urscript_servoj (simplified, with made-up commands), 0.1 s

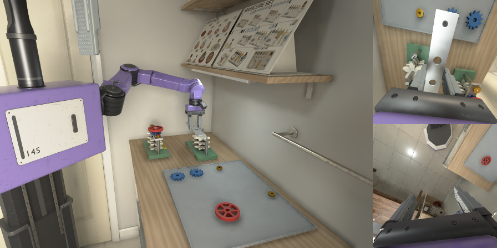R joints 157 -1 16 49 48 -139 66, 508 -165 581, 0 0 -100, 0 100 0, 94. L joints 66 130 98 100 77 93 -100, 188 679 197, 0 -1 -100, -65 -76 0, 40. Torso joints 834. Base. Camera 764 -285 572, -52 80 -30, 84 55 1
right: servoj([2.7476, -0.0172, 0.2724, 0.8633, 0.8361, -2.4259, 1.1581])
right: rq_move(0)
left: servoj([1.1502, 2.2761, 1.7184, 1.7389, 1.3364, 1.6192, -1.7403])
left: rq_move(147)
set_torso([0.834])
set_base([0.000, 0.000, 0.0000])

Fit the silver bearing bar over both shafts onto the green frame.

right: servoj([2.7462, -0.0170, 0.2726, 0.8606, 0.8377, -2.4291, 1.1600])
left: servoj([1.1433, 2.2343, 1.6710, 1.5050, 1.3706, 1.6153, -1.9388])
left: rq_move(254)
set_base([0.000, 0.000, 0.0001])
